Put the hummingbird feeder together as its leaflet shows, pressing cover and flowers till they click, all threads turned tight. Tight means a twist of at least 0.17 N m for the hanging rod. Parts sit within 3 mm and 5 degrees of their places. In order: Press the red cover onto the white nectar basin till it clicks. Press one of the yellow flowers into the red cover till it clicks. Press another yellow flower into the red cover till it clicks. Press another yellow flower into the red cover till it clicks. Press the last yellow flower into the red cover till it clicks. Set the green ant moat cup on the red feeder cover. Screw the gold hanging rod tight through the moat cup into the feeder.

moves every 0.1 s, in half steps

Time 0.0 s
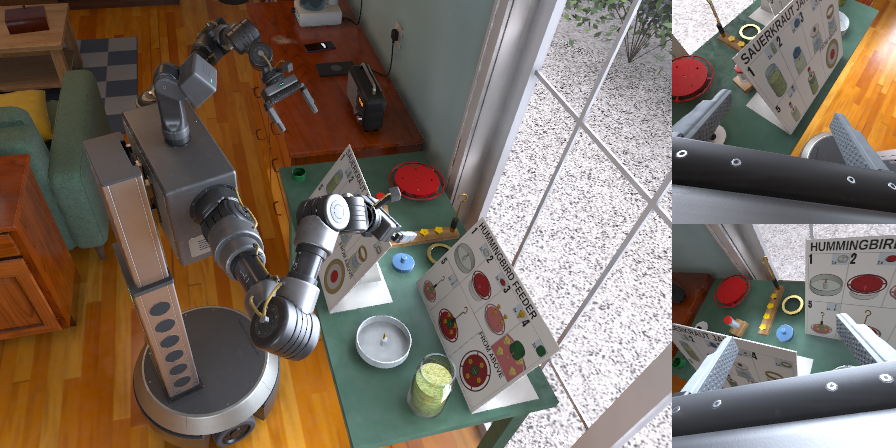C546 R550736482558560555563509423110e489717391 L487747590556562446423514438110e417729674

hold
R500496500 L500496500
R500488500e500490500 L500488500e500490500
R500478500e500478500 L500478500e500478500
R498468500e502468500 L498468500e500468500
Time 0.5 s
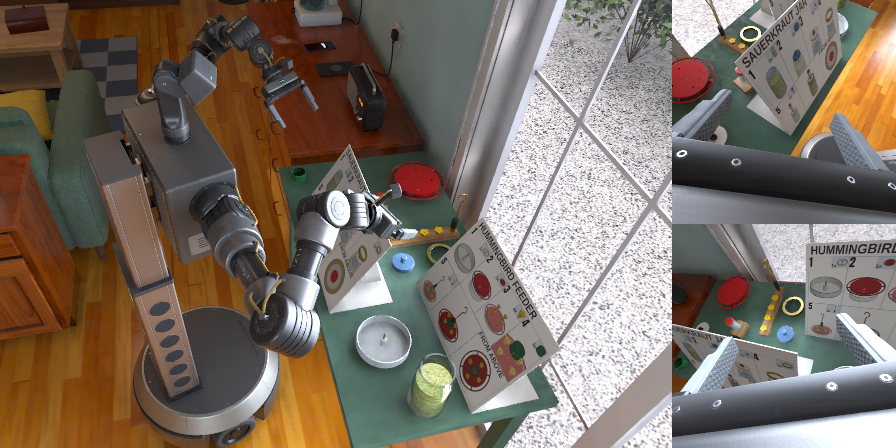C546 R550733482558560555563509423110e489715391 L488744590556562446423514438110e417726674

R498458500e500458500 L498460500e500458500
R500450500e498450500 L500450500e500452500
R500446500e494444501 L500446500e500448498
R500450500e496450501 L500450500e500452500
R500456500e500456500 L500456500e500458500
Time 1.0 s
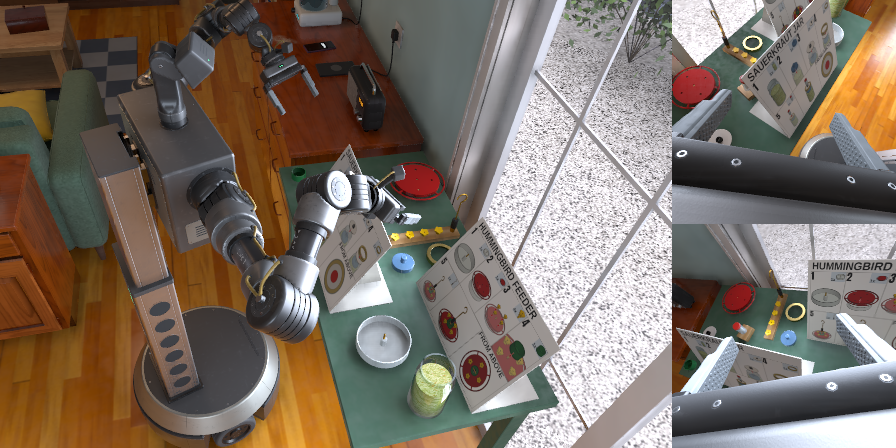C546 R550720482558560555563509423110e488702391 L487731590556562446423514438110e417714674

R500458500e502458500 L500458500e500458500
R500456500e502458500 L500456500e500456500
R500456500e500456500 L498456500e500456500
R500454500e500454500 L498454500e500456500
R500454500e500454500 L500454500e500454500
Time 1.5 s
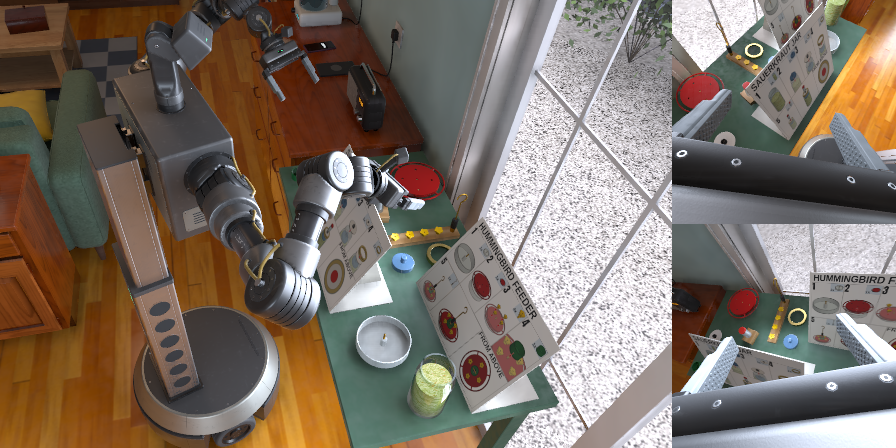C546 R550709482558560555563509423110e488690391 L487719590556562446423514438110e417703674

R498454500e500456500 L500456500e500454500
R500456500e500456500 L500456500e500456500
R500456500e500456500 L500456500e500456500
R500458500e502458500 L500458500e500458500
R500454500e500454500 L500454500e500454500
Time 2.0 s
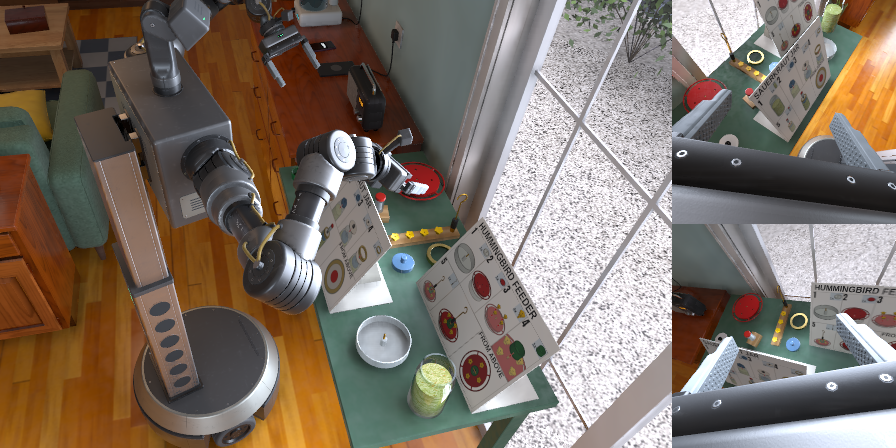C546 R550697482558560555563509423110e488679391 L487708590556562446423514438110e417691674

R500454500e500456500 L498454500e500454500
R498456500e500456500 L498456500e500456500
R498456500e500456500 L500456500e500456500
R500458500e502458500 L500458500e500456500
R500466500e506468499 L500466500e498462502
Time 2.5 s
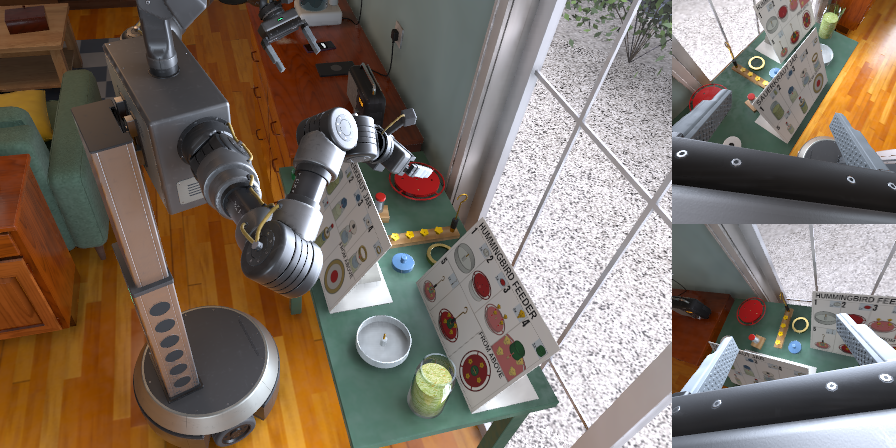C546 R550686482558560555563509423110e488667391 L487696590556562446423514438110e417679674

R500478500e506478499 L500478500e498474502
R500488500e502488500 L500488500
Re500498500
hold
hold
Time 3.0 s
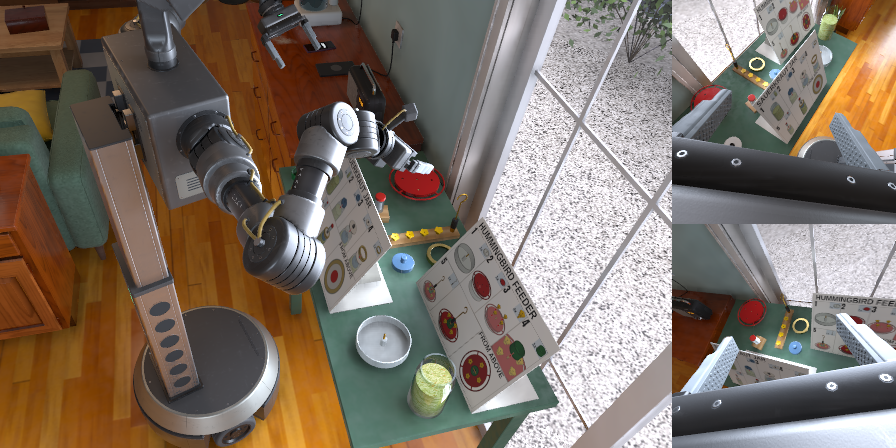C546 R550684482558560555563509423110e489664391 L487694590556562446423514438110e416676674

hold
hold
B500500497
B500500491
B500500482
B501500472
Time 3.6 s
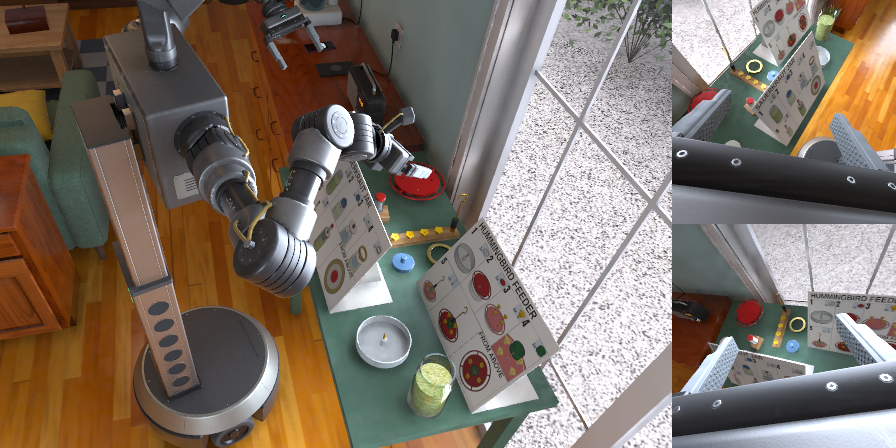C546 R549683477560560553560509421110e486664388 L490694588554562444421514440110e420676674

B501500464
L503500495 B501500457
R499500496 B501500450
B501500443
B501500436
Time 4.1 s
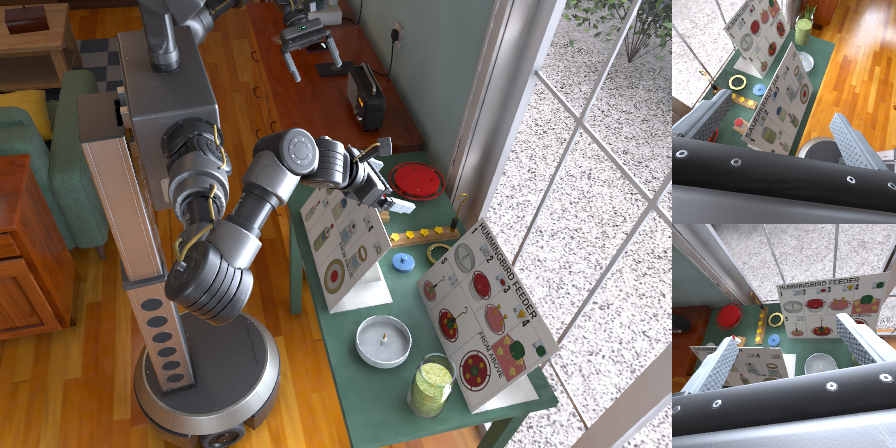C546 R539684450569560541545509411110e462665376 L501694570543562435411514456110e447676668

B502500432
B502500427
R500500498 B502500422
B502500419
B502500418
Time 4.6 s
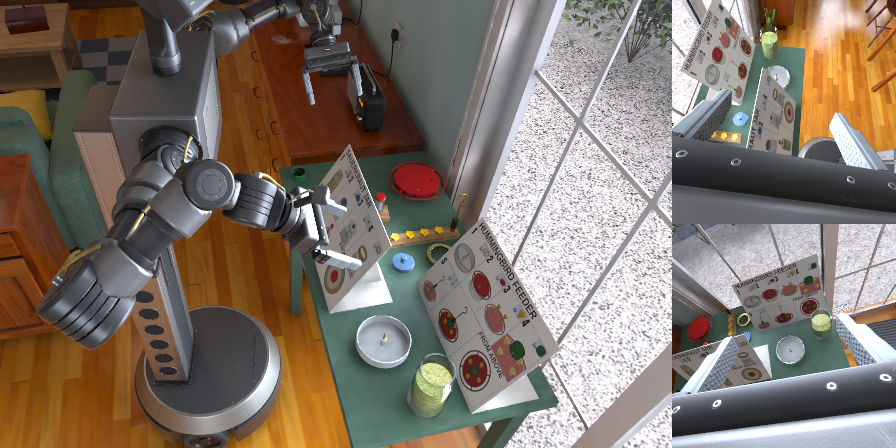C546 R514684415578560520518509402110e421665365 L512694540522562425403514483110e487676651

B501500417
B501500418
L498498500 B502500419
B502500420
B502500422
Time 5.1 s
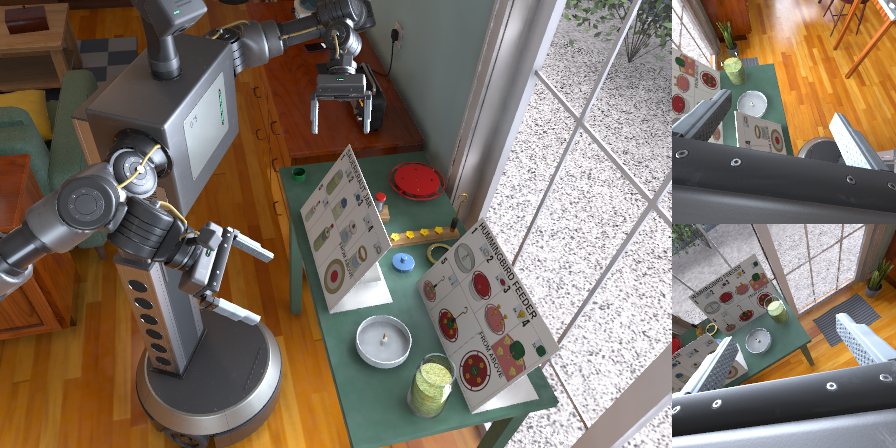C546 R477684386580560495487509401110e374665367 L513694506499562422402514513110e523675619

B502500426
B502500430
B501500436
B501500443
R501498504 B501500448
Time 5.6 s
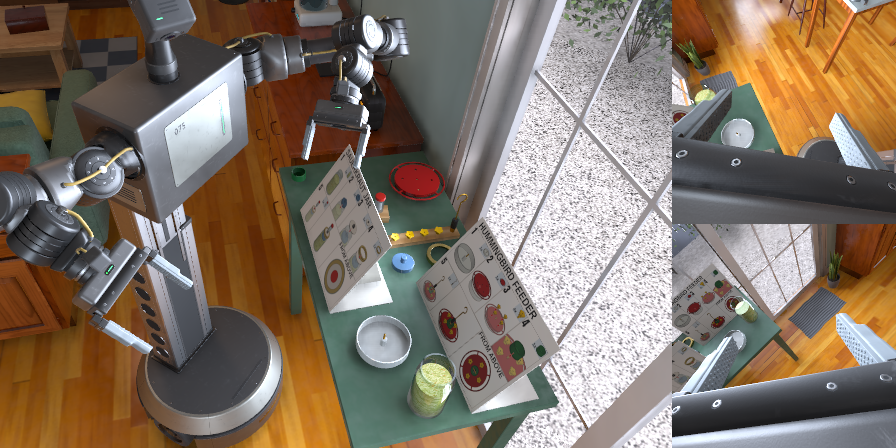C546 R443684372577560476464509407110e337665380 L507694480480563425408514536110e545675586

L501500504 B501500455
B501500464
B501500473
R502500502 L502500502 B501500481
B500500489
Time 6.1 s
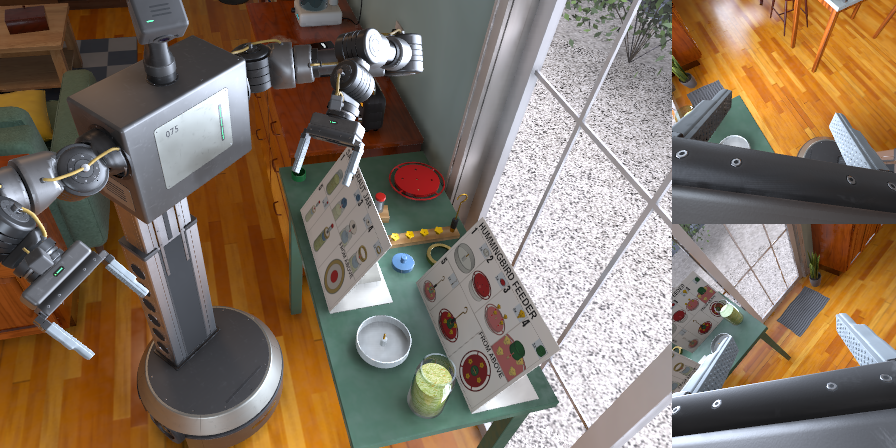C546 R427684369573560468454509412110e320665389 L503694469472563427413514546110e552675567

R504498501 L503500503
R502498502
hold
hold
hold
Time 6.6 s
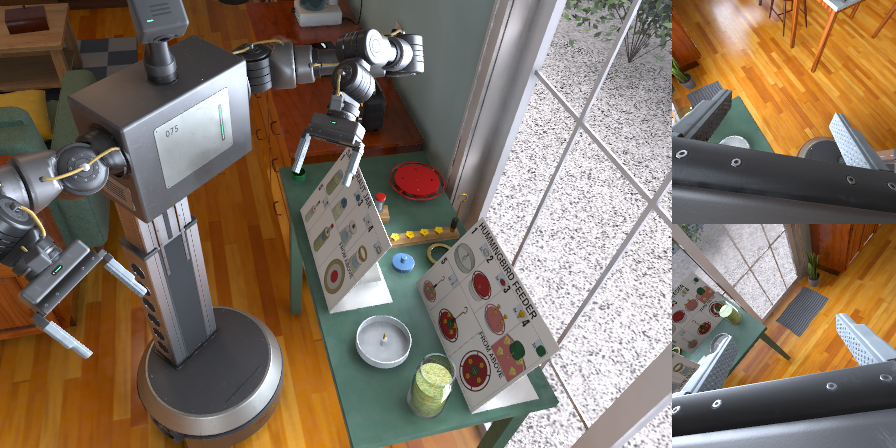C546 R427683369573560467453509412110e319664390 L503694469471562427413514547110e552676567

hold
hold
hold
L511510512500506500460
L526526525502512500460
L543546550502516502460
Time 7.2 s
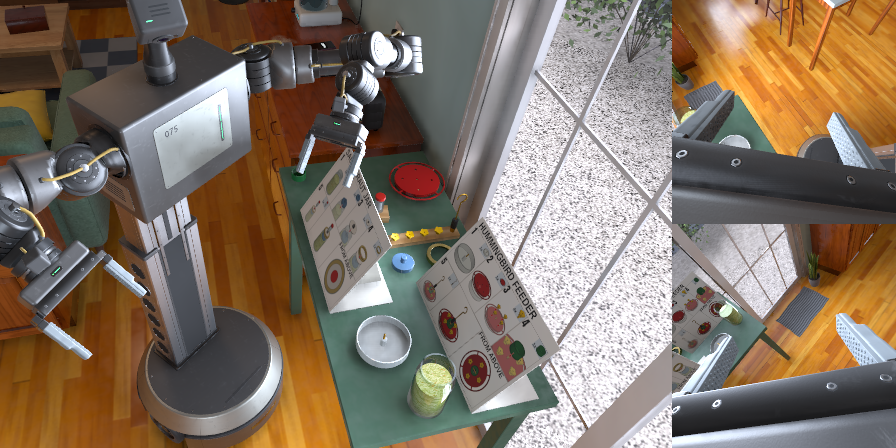C546 R427684369573560468454509412110e319664390 L505697471469563429415514550098e552678571

L556564572504516501460
L559574588504514501460
L559578594502512502460
L557578594502510502460
L554578591504510499471
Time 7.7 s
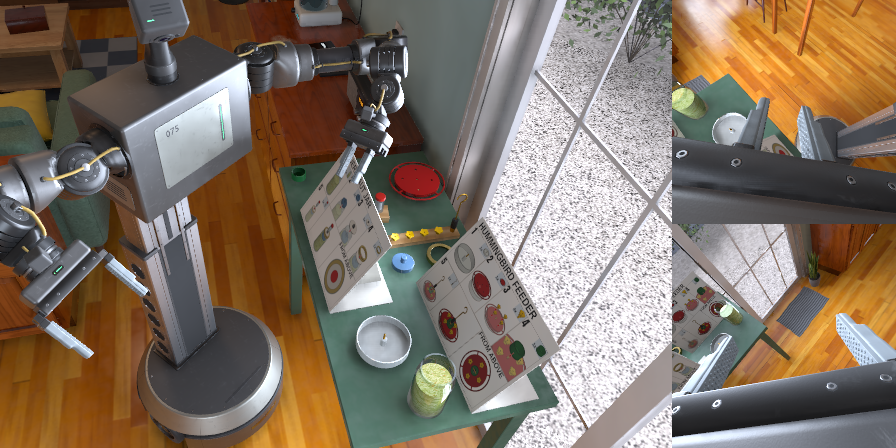C546 R427683369573560468454509412110e319664390 L520715493460564435421512560026e547691597

L554580591504508499500
L554580593504506499500
L556580592504502501500
L554580593
L554582593502494500500
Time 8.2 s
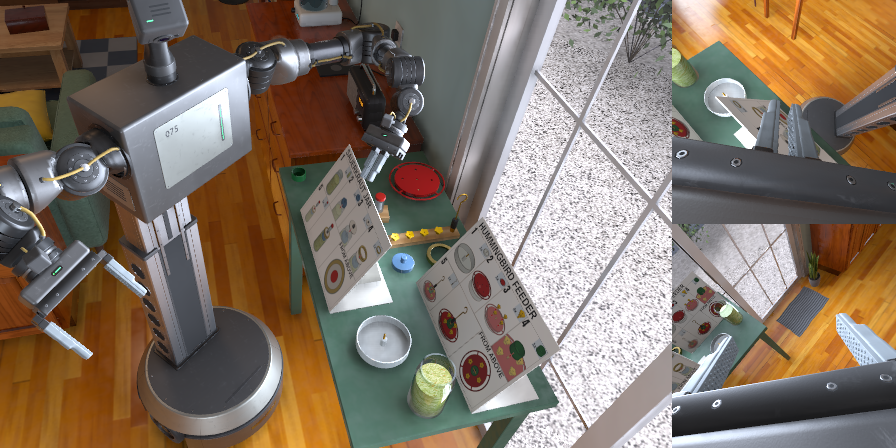C546 R427683369573560468454509412110e319664390 L534736517457566438424510564011e536695617

L554582591504490499500
L554584589504486501500
L553584587504484501500
L553584587504478499500
L556586588504474499500
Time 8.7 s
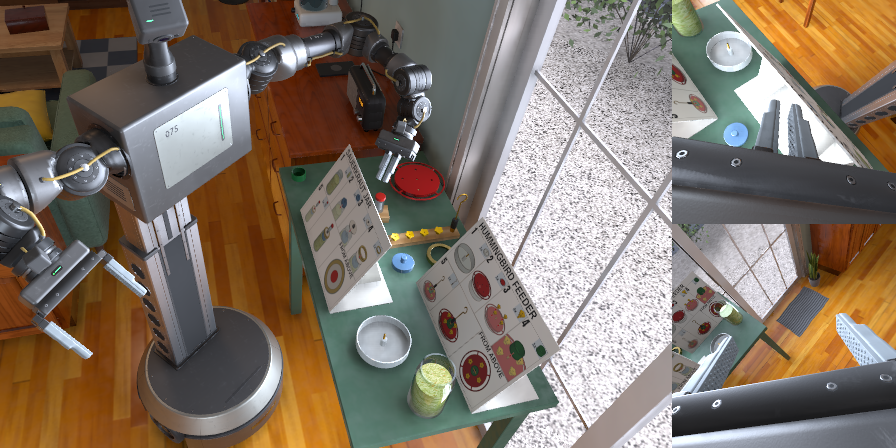C546 R427683369573560468454509412110e319664390 L548758541465567435416508553011e527694628

L554586589504472501500
L554586589502470502500
L554586591502466502500
L550582592504462501500
L547578598504458501500
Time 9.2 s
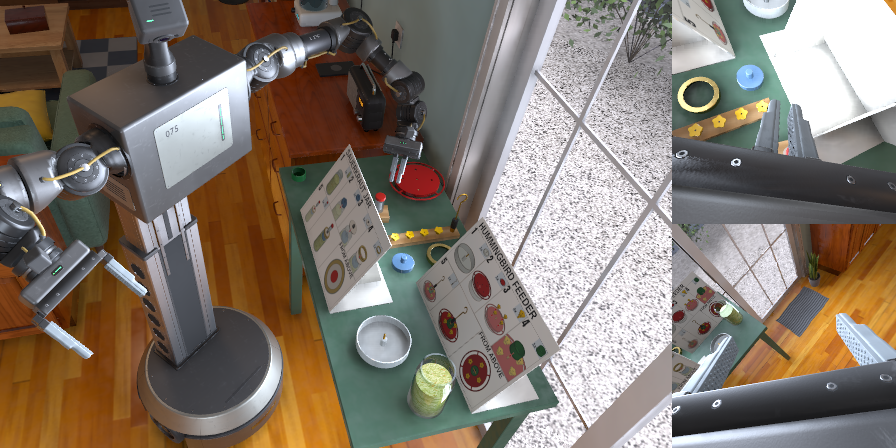C546 R427683369573560468454509412110e319664390 L562781565483568429404505528011e522695633

L545572605502456502500
L538566613502450502500
L533560616502446502500
L528554621502442502500
L524546622502440502500
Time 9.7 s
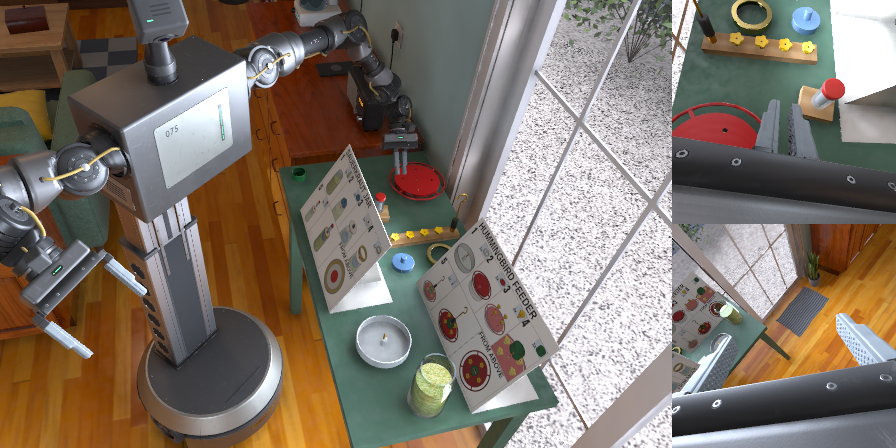C546 R427683369573560468454509412110e319664390 L571798595513570430401503484011e518696636

L516538625501438504500
L512532626501438504500
L508526615498442502500
L504520597498448500500
L502514569498462500500
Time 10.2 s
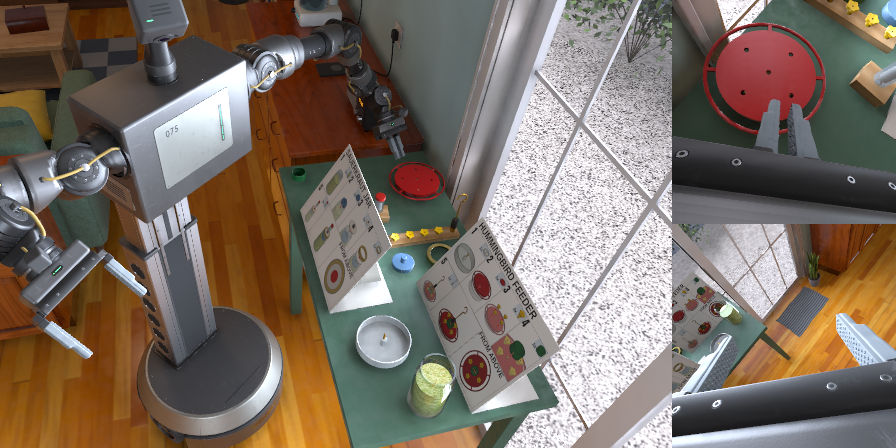C546 R427683369573560468454509412110e319664390 L574805626543572445421501438011e515704637

L503510542498476500500
L502506518500488500500
hold
L500500500
hold
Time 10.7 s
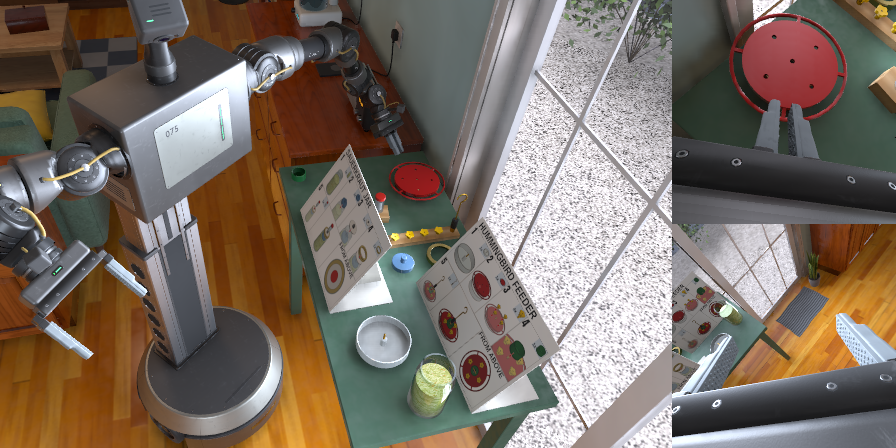C546 R427683369573560468453509412110e319664390 L574807632549572450428500430011e514706637

L500502500
L503512495
L504524489
L506536482500498500500
L506544480
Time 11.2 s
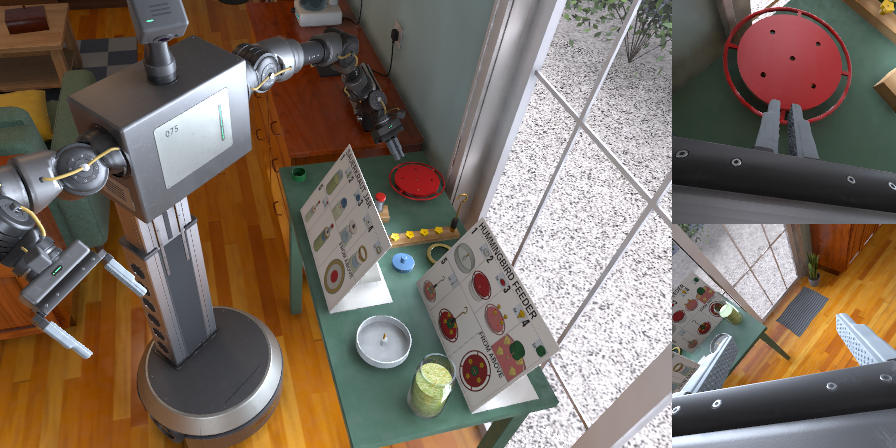C546 R427683369573560468453509412110e319664390 L575812629549572451429500430011e514711636

L505544485500498500500
L502538491500498500500
L502528498
L500520500
hold
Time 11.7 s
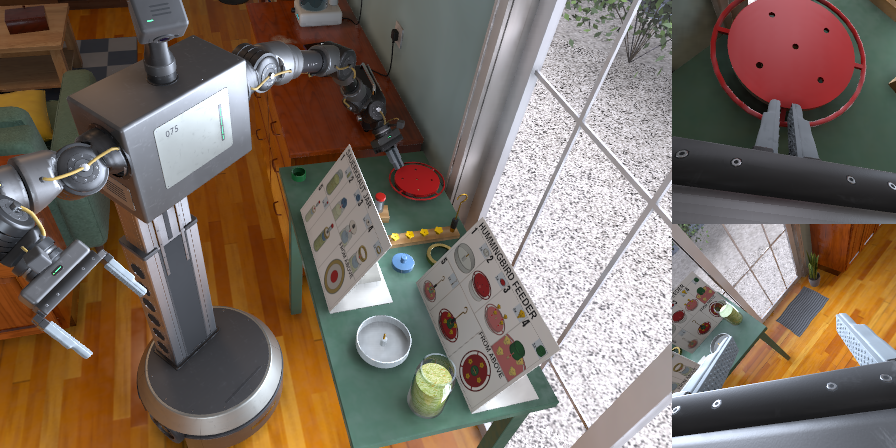C546 R427683369573560468453509412110e319664390 L576820627549572451430500429011e512721633

hold
hold
hold
L500500500500500500489
hold
hold
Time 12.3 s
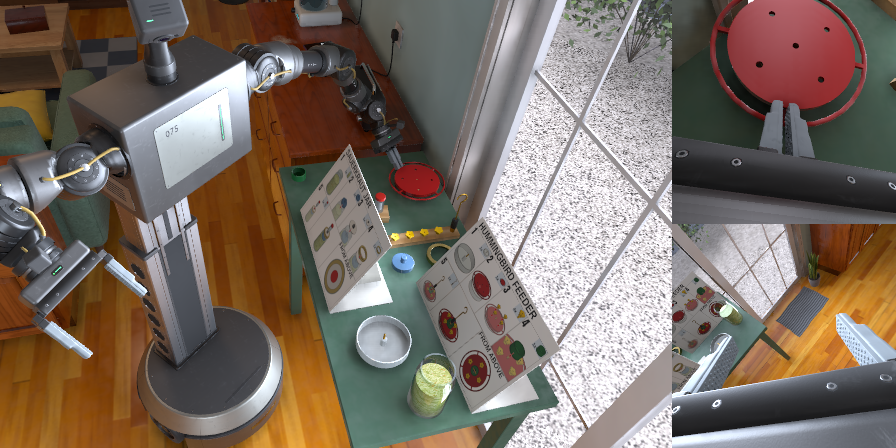C546 R427683369573560468453509412110e319664390 L576820627549572451430500429006e512721633

hold
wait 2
L500486500
L500470498
L507452492500504500500
L510446478498512500500
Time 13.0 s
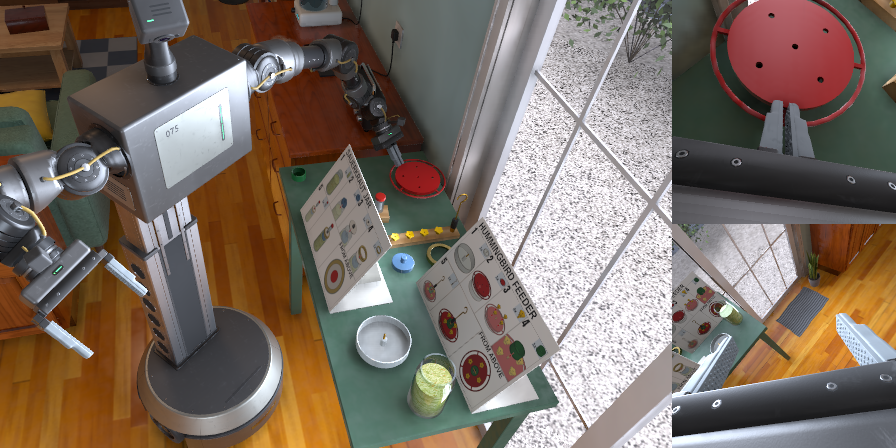C546 R427683369573560467453509412110e319664390 L576815627549572451429500430005e514714635

L519440455498522500500
L525438433500530500500
L516438419500530500500
L497444411498526500500
L484448407498520500500
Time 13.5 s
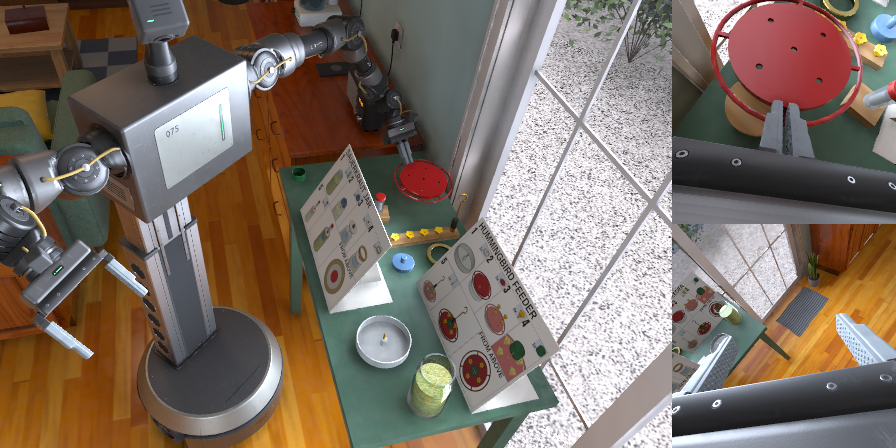C546 R427683369573560467453509412110e319664390 L580800610536572441415500447005e517697637

L476450407500518500500
L472454408500516500500
L470456408498514500500
L470458408498514498500
L468460407498514498500
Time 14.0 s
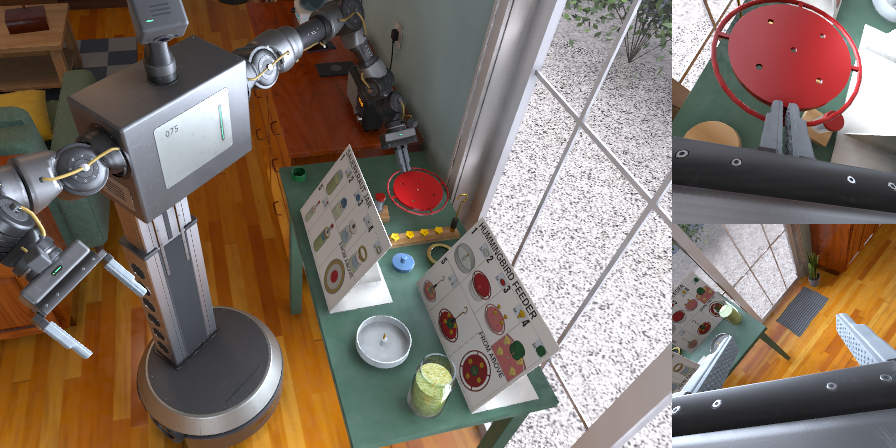C546 R427683369573560467453509412110e319664390 L573789585528572437408500460005e515686639

L470464406498512500500
L473466403498512500500
L477472403498512500500
L483476399498510500500
L491480398500510500500
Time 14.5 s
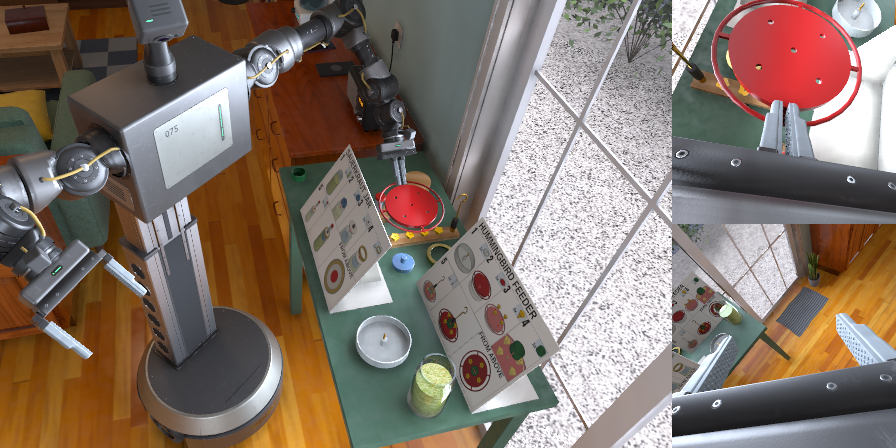C546 R427683369573560467453509412110e319664390 L566781560521572434405500470005e517687637

L496484396500510500500
L501490398498508500500
L505494397498508500500
L511500397498508500500
L517504396500506500500e546560437
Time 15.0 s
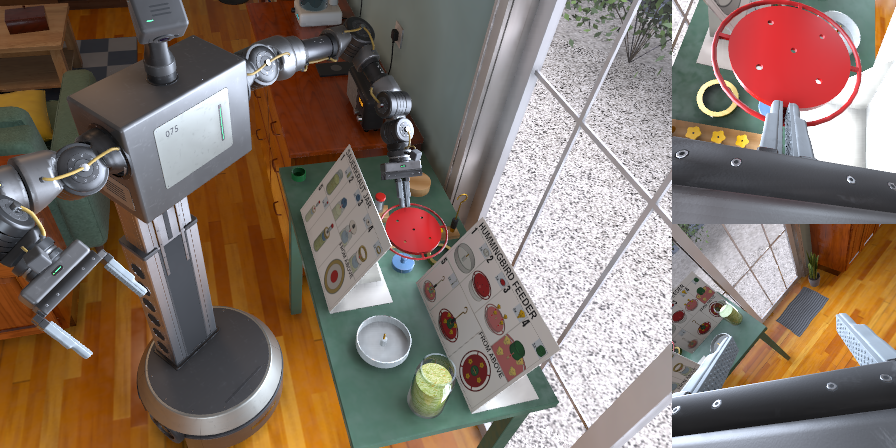C546 R427683369573560467453509412110e319664390 L567779533515572432403500477005e526702628

L519510398500506498500e546556429
L521512397498508498500
L515520399498510500500
L512522401500512500500
L504530403500516498500
